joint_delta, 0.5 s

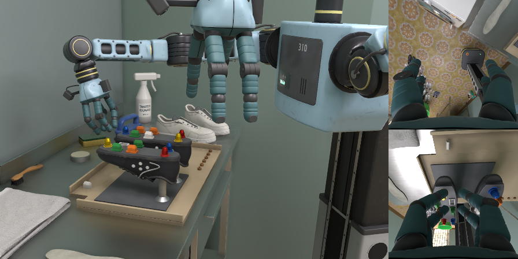R joints 82 26 -76 45 92 -106 139, 561 -230 1101, -30 16 -94, -48 -88 1, 17, tips 19 -16 131, 19 17 131, -19 17 131, -19 -16 131. L joints -10 128 20 94 -52 93 -75, 430 389 1311, 0 0 -100, 0 -100 0, 112, tips 19 66 131, 19 -66 131, -19 -66 131, -19 66 131. Torso joints 840. Base. Camera 574 853 1413, -23 -93 -28, -97 23 3

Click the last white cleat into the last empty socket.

R497506501504512515549500i500500500m500500500r500500500 L499500500501500499500500 T501 B500500500
